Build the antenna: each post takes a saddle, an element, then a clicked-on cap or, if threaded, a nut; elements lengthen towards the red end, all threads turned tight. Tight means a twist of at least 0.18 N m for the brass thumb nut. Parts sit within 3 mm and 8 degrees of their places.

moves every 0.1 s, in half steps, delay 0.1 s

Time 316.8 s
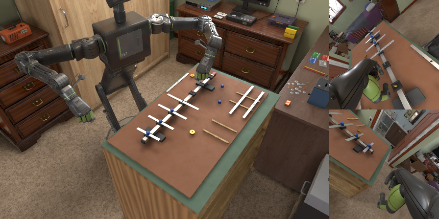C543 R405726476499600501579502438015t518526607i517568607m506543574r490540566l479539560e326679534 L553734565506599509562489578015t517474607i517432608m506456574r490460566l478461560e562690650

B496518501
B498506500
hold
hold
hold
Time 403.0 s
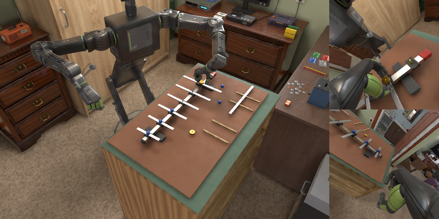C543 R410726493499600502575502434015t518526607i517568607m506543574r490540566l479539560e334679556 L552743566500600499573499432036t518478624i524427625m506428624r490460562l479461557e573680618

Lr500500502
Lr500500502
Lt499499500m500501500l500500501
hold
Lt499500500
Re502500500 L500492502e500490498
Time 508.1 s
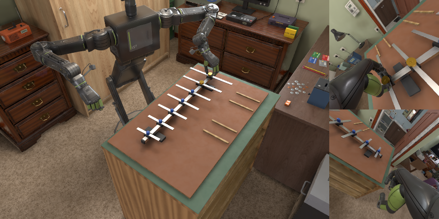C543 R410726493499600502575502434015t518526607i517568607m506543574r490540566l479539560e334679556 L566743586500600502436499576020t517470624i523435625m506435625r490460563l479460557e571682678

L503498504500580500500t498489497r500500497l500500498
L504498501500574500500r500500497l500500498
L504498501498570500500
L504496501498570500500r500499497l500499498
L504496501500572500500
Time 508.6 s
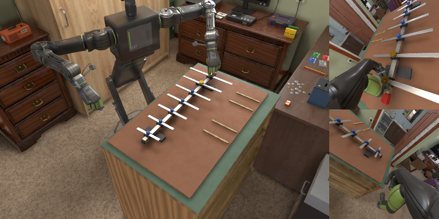C543 R410726493499600502575502434015t518526607i517568607m506543574r490540566l479539560e334679556 L566743586501600501502499600020t516470624i523436625m506435625r490460559l479460554e569681683

L504496499500572500500
Re500500498 L504498499500580500500t498489497i500506499r499499499l500499498e519500458
L504496499500590500500
L504496499500598500500
L504498497500600500500r500499499e525508416
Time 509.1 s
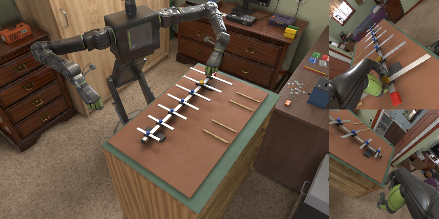C543 R410726493499600502575502434015t518526607i517568607m506543574r490540566l479539560e334679556 L567743586502600500571499570020t516470624i524436625m506434625r490458556l478458551e574683670

L504496497500600500500
L502496498502600500500
L501498496502600500500e511500404
Re500496498 L501496496502600500500
L500496498502600500500
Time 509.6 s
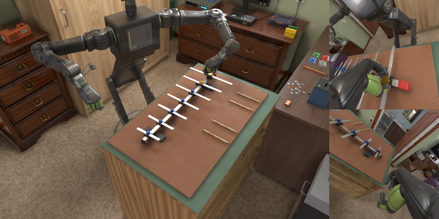C543 R410726493499600502575502434015t518526607i517568607m506543574r490540566l479539560e334680556 L567743586501600499599499483020t516470624i524436625m506434625r490457556l478458551e578683647

L499496496502598500500
L499496496502570500500
L498496498500530498500
hold
hold
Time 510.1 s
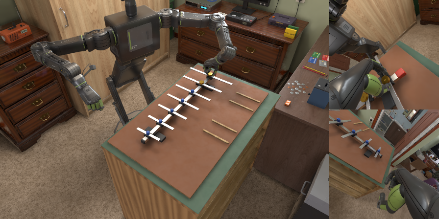C543 R410726493499600502575502434015t518526607i517568607m506543574r490540566l479539560e334680556 L568743586500600499572499430020t516470624i524436625m506434625r490457556l478458551e578684637

L498496498500494500500t499493498i499503499m500505499
L498496498500482500500t500498500i500501500m500501500
L498496500500448500500t500502500i500498500m500499500
L498496500498416500500t500504500i500496500m500497500e504498554
L498496502498400500500t500504500i500496500m500496500
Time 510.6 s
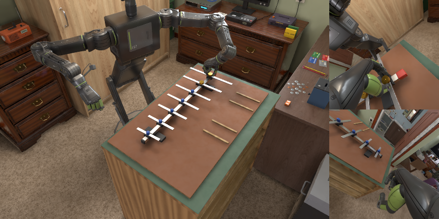C543 R410726492499600502575502434015t518526607i517568607m506543574r490540566l479539560e334680556 L567743585501600499588499453023t516471624i525434626m507433625r490457556l478458551e578684644

L501498504498396502500
L499498504498398502500t500502500i500498500m500500499r500500501l500500501
L499498504498400500500t500502500m500501500r500500503l500502504
L499498504498400500500i499499500m499500500r500501504l500501503e482488591
L498498502498400500500m500499501r500502507l501502505
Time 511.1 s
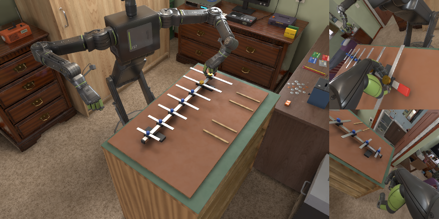C543 R410726493499600502575502434015t518526607i517568607m506543574r490540566l479539560e334680556 L567743586502600500589498546031t515476624i525430626m506431625r490458558l478459553e575683667

L498498500498404500500m500499500r500500504l500500503
L496498503498410500500r500499503l500500503
L498498502498418500500r500500502l500500502
L498498500498426500500r500500502
L498500500498430502500
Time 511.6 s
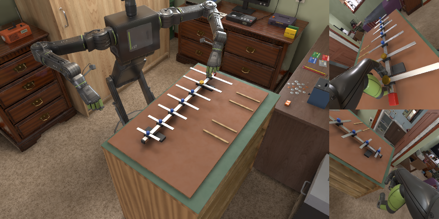C543 R410726493499600502575502434015t518526607i517568607m506543574r490540566l479539560e334680556 L567743586502600501524499597032t515476624i524430626m506430625r490459564l478460558e569681682

L498500500498428502500r500501501l501500501
L500498500500428500500r500501501
L500498500500428500500
L502498498498422500500l500501501
L502498498498416500500
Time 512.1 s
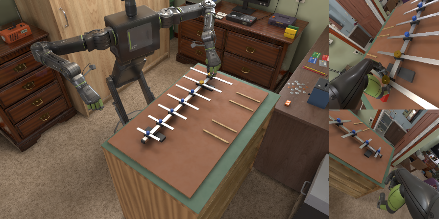C543 R410726493499600502575502434015t518526607i517568607m506543574r490540566l479539560e334680556 L566743586501600501458499591032t515476624i524430626m506429625r490459566l479460559e570682681

L502498498498408500500e529508426
L502498498500402500500
L502498498500398500500
L500502498500396502500e522512386
L500500500500420500500
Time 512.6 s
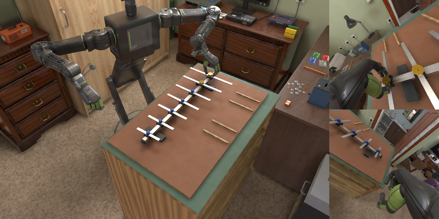C543 R410726493499600502575502434015t518526607i517568607m506543574r490540566l479539560e334680556 L566743585499600500403499523032t515476624i524430626m506429625r490460566l478461560e577685656

L500498502502462500500
hold
hold
hold
hold
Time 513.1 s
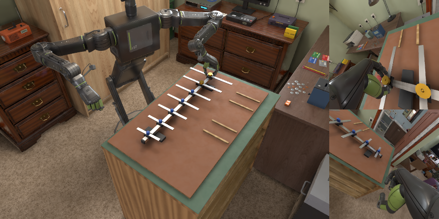C543 R410726493499600502575502434015t518526607i517568607m506543574r490540566l479539560e334680556 L567743585500600500400500496032t515476624i524430626m506429625r490460566l478461560e578686651

L500498500500504500500t500495500i500506500m500505500
L500498500500508500500
L500500502500510500500i500506500m500505500
L501500504500514500500t499496500i500506500m500505500
L501500504500518500500t499499500i500502500m500501500
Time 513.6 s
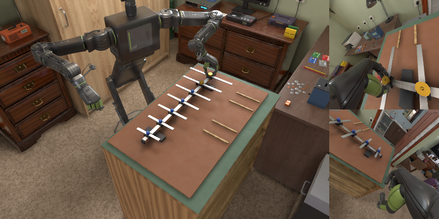C543 R410726493499600502575502434015t518526607i517568607m506543574r490540566l479539560e334680556 L567743585500600500400500503023t516472625i524435626m506434625r490460566l478461560e578685653

L500500502500526500500t500494499i499503499m500502499r500500499l501500499
L498500502502552500500t500489497i499505498m500503498r500500497l501500497
L499500504502576500500t501486496i499506498m500505498
L501498504500588500500r500500497l501500497
L501498504500590500500i499508497m500506498r500500497l501499497
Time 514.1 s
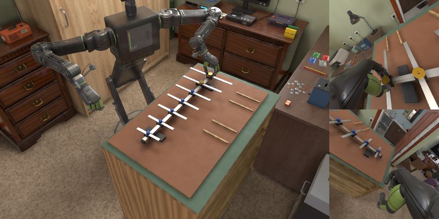C543 R410726493499600502575502434015t518526607i517568607m506543574r490540566l479539560e334680556 L566743585500600502413499548021t516471624i524436626m506435625r490460563l479461557e575684669

L503498504498590498500t500487496
L502500502500586500500t499488497i499509498r500500497l500500498
L502498502500580500500l500500498
L502498502500574500500r500499497l500500498
L502498502498560500500
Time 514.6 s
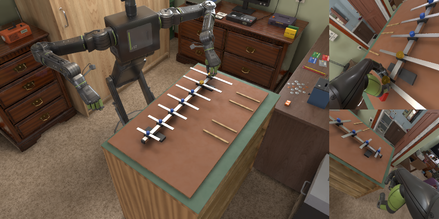C543 R410726493499600502575502434015t518526607i517568607m506543574r490540566l479539560e334680556 L566743586501600501475499597021t516471624i524436626m507435625r490460559l479460553e569682683

L502498502498530500500
Lt499487496r499499499l500499499
L502498500500502500500
hold
Lr500499499l500499499
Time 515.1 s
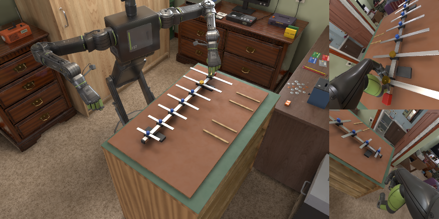C543 R410726493499600502575502434015t518526607i517568607m506543574r490540566l479539560e334680556 L566743586502600500495500600020t517471624i524436626m506436625r490458557l478459552e569682684

L502498502500502500500t499480493i498512496m499508497l500499500
L502498502500508500500t501468487i497518493m499514494r500499500
L502498500500520500500t502464484i497521492m499516493
L502498500502544500500t502464484m500516493
L502498500502564500500i496521492r500500499l500500499e512496477
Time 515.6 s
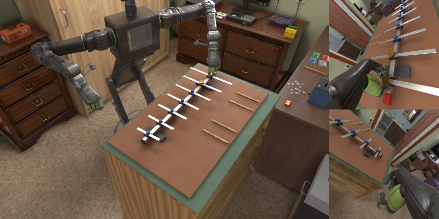C543 R410726493499600502575502434015t518526607i517568607m506543574r490540566l479539560e334680556 L566743586501600500502500600018t517470624i525437626m506437625r490457557l478458552e569682683

L502498500500578500500m500516493
L502498500500586500500t500465483
L502498500500590500500
L500498498500592500500e526504428
L500498498502594500500t496466484r500499500
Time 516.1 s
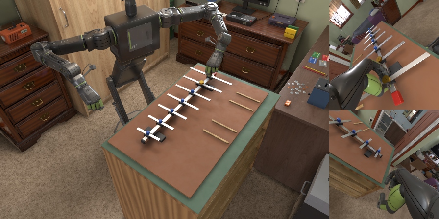C543 R410726493499600502575502434015t518526607i517568607m506543574r490540566l479539560e334679556 L567743586502600500568499573016t521468624i526437626m506438625r490458556l478458551e573683673

L500498500502596498500
L498498500502594498500
L498498502502592500500t493466484i495522491m500513494e509498417
L500496502502568500500
L501496504500532500500t489466484
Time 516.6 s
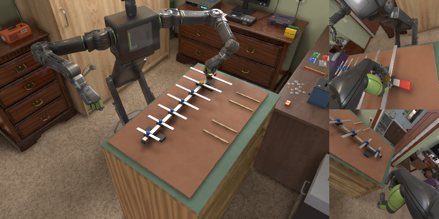C543 R410726492499600502575502434015t518526607i517568607m506543574r490540566l479539560e334680556 L567743585500600499599500488015t525468624i525436626m505441624r490457556l478458551e578683649

hold
Lt486468484i496524490
Lt488468485i496523491
Lt495485495i497511497m501505498
Lt500501500i499499500m500499500
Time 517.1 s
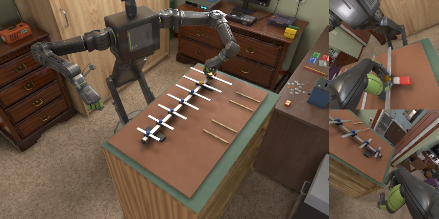C543 R410726493499600502575502434015t518526607i517568607m506543574r490540566l479539560e334680556 L567743585500600499598500481014t525467623i526436626m504441624r490457556l478458551e578683648

Lt500502500i499497500m500498500
Lt499504500i500496500m500495500
Lt495510500i499492499m500489500r500502502l501501502
Lt491510500i499494499m501488500r500503504l500501503
Lt492506501i499498500m502492501r500502507l501503504
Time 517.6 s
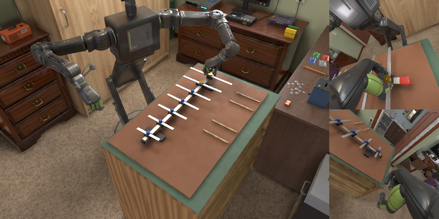C543 R410726493499600502575502434015t518526607i517568607m506543574r490540566l479539560e334680556 L567743585500600499598500481030t524475624i525428626m504432625r490458557l478459552e578683648

Lt494502501i499501500m502498501l501501505
Lr500500503
Lt498500500r500500502l500500503
Lr500500502
Lr500500502l500500502
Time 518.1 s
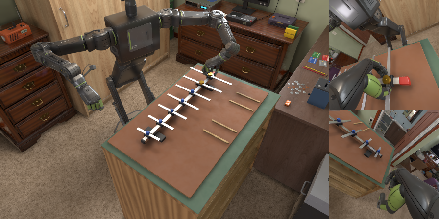C543 R410726493499600502575502434015t518526607i517568607m506543574r490540566l479539560e334680556 L567743585500600499598500481036t516479625i523428625m506428625r490460564l478461558e578683648

Lr500500502
L498498502500478498500
L498498502500444500500
L499498504498424500500
L501498506498420500500
L501498504498440500500
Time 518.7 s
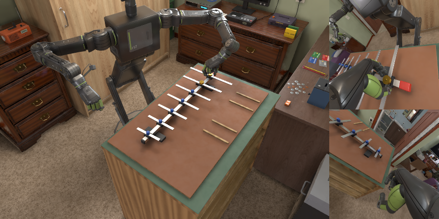C543 R410726493499600502575502434015t518526607i517568607m506543574r490540566l479539560e334680556 L567743585501600499597499523036t516479624i523428625m506428625r490460566l478461559e577683661

L498498502498472500500
hold
hold
L500500500t499499500i500501500m500502500
L500500502500506500500t499495500i500505500m500505500
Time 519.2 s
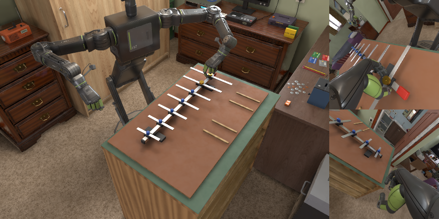C543 R410726493499600502575502434015t518526607i517568607m506543574r490540566l479539560e334680556 L567743585501600499590499543036t516479624i523428625m506428625r490460566l478461559e576683664

L500498502500510500500m500505500
L500498500500510500500t500495500i500505500m500506500
L500498500500512500500t500495500i500505500m500506500e503494485
L500498502500518500500t500495500i500505500m500506500
L500498502500524500500t500495500i500501500m500503500
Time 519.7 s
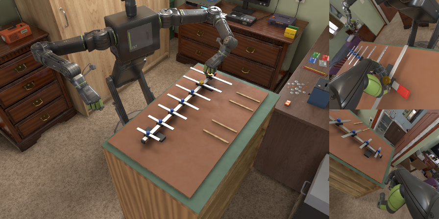C543 R410726493499600502575502434015t518526607i517568607m506543574r490540566l479539560e334680556 L567743585501600499594499533022t515472625i524434626m506436626r490460566l478461559e577683661

L500500502502532500500t501487496i499508498m500506497r500500499l501500499
L500500502502540500500t502474490i498515495m499512494r500500497l501500497
L500500502500546500500t503464483i497521492m499517491
L498498502500546500500r500500497l501500497
L498498502502546498500t499465484i497522492m500517492r500500497l500500498
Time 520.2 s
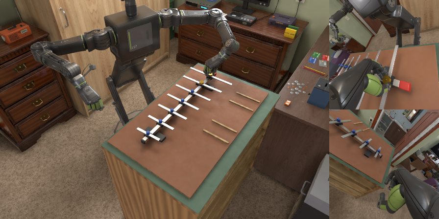C543 R410726492499600502575502434015t518526607i517568607m506543574r490540566l479539560e334680556 L567743585500600499600500498017t520469624i523435626m505439625r490460563l479461557e578684651

L499498504502546498500l500500498e501492463
L499498506500546500500t494466484m500514493r500500497l500500498
L501498506500544500500
L501496508500528500500t489466484m501512494r500499497l500499498
hold
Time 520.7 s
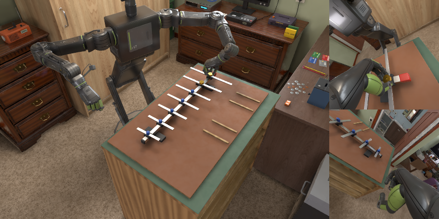C543 R410726492499600502575502434015t518526607i517568607m506543574r490540566l479539560e334680556 L567743584500600498591499460014t527467623i523434626m504443624r490460559l479461554e578683643

L501496508t486467484i497524491r500499498l500499498
Lt485467484i497523491
Lt491472488i498517494m500509495
Lt496491497i500505498m500505498l500500501
Lt501501500i501498500m500501500r500500501
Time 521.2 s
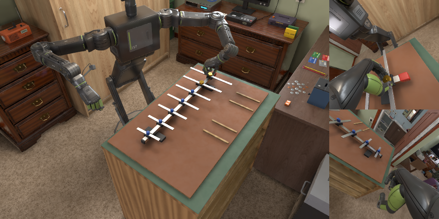C543 R410726493499600502575502434015t518526607i517568607m506543574r490540566l479539560e334680556 L567743585500600498591499458016t526468624i522435626m505440625r490459557l478459551e578683643

Lt501503500i501496500m500498500
Lt500504500i500495500m500496500
Lt494509500i500492500m500488499r500501504l500500502
Lt491508501i500497500m501487500
Lt491505501m502491500l501501505
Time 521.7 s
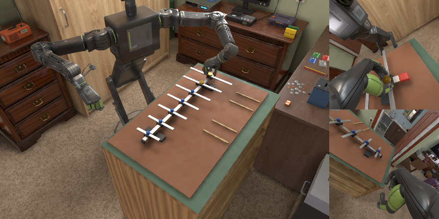C543 R410726493499600502575502434015t518526607i517568607m506543574r490540566l479539560e334680556 L567743585500600499591499458032t524476624i523427626m505432625r491460560l478459554e578683643

Lt494501500m501499500r500500502
Lr500500502l500501504
Li501501500m500502500r500500502l500500502
Lt499500500r500500502
Lr500500502
Lt499506500i500494499m500494500
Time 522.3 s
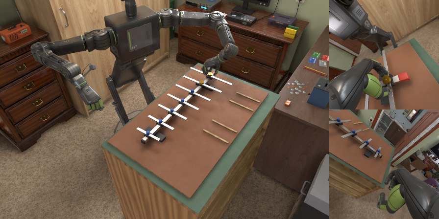C543 R410726493499600502575502434015t518526607i517568607m506543574r490540566l479539560e334680556 L567743585500600498591499458035t516478624i524428626m506428625r491460565l479460559e578683643

L500492502t499507500i500492500m500493500l500501501
L498482502m500494500
L493466507t500503500
L486452515
L474436525
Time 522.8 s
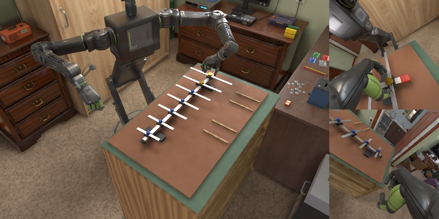C543 R410726492499600502575502434015t518526607i517568607m506543574r490540566l479539560e334680556 L566736586500600498591499458050t515485624i524421626m506421625r491460565l478461560e578681645

L466428535
L461432540502502502500
L462442537e498478531
L471458528
L483474517
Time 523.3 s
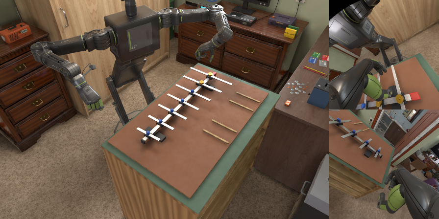C543 R410726493499600502575502434015t518526607i517568607m506543574r490540566l479539560e334680556 L556720595500600499590499457050t515485624i524421626m506421625r491460565l478461560e578676654

L494488509
L498496502
hold
hold
hold
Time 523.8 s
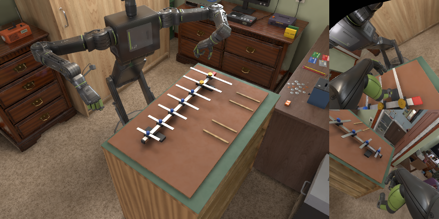C543 R410726493499600502575502434015t518526607i517568607m506543574r490540566l479539560e334680556 L555718596500600499590500457050t515485624i524421626m506421625r491460566l478461560e578676654

L498498502
hold
L500498502
hold
hold
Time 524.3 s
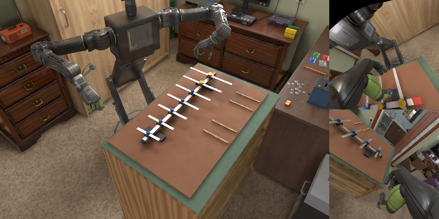C543 R410726493499600502575502434015t518526607i517568607m506543574r490540566l479539560e334680556 L555718596500600499590500457050t515485624i524421626m506421625r491460565l478461560e578676654

hold
hold
hold
hold
hold
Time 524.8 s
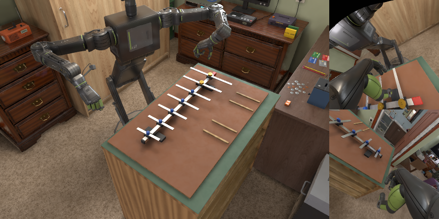C543 R410726493499600502575502434015t518526607i517568607m506543574r490540566l479539560e334680556 L555718596500600499590500457050t515485624i524421626m506421625r491460566l478461560e578676654

done
